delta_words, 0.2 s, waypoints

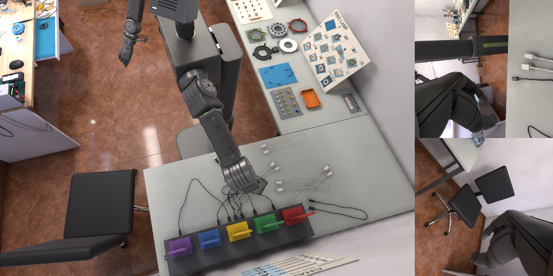R -462 1063 896, -43 90 4, -11 0 -99, 15, tips 13 20 105, 13 59 105, 6 37 62, -8 34 55, -18 33 50. L 91 1164 298, -74 67 -1, -1 -3 -100, 16, tips 13 -19 104, 13 -59 105, 5 -37 62, -8 -34 55, -18 -33 49. Base. Camera 2103, -1 93 38, 100 1 0

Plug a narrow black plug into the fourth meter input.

R right 0t500500500i500500500m500500499r500500500l500500499 L left 13 down 14 away 28 cw 17 tipright 1 open 1t500500500i500500500m500500500r500500500l500500500
